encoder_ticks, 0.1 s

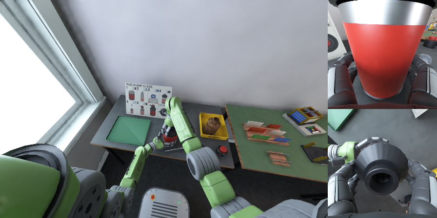R joints -27 6 64 28 138 122 -159, 526 28 168, 0 0 -100, 81 -59 0, 108, tips 20 -63 148, 18 60 147, -18 62 147, -18 -62 147. L joints 1 -5 2 67 121 -56 -15, 526 30 57, 71 -69 -13, -70 -71 0, 103, tips 18 60 148, 18 -59 147, -18 -59 147, -18 60 147. Torso joints 771. Base. Camera 111 13 855, 65 10 -75, 16 -99 0
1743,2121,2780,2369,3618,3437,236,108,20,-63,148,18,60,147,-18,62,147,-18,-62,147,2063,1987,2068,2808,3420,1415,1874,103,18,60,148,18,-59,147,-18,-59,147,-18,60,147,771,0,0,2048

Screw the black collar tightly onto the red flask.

1743,2122,2779,2369,3619,3436,237,93,18,-22,147,21,1,138,-15,-1,138,-15,2,138,2064,1987,2068,2808,3420,1415,1875,88,18,21,146,18,3,134,-19,2,135,-18,-1,136,771,0,0,2048
